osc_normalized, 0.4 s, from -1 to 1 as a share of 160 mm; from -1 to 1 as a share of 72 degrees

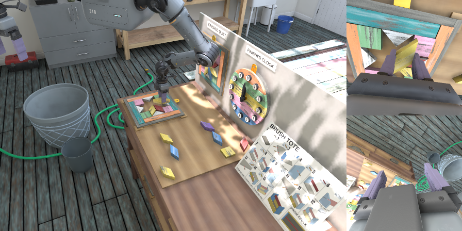R 529 -77 635, 0 0 -100, 0 -100 0, 94. L -130 160 91, 0 0 -100, 68 74 0, 39. Base. Camera 1057 757 1034, -71 -31 -63, -41 91 1

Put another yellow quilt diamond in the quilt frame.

[0.000, 0.000, 0.000, 0.000, 0.000, 0.000, -1.00, -0.015, -0.022, -0.029, 0.000, 0.000, 0.000, 0.40, 0.000, 0.000, 0.000]
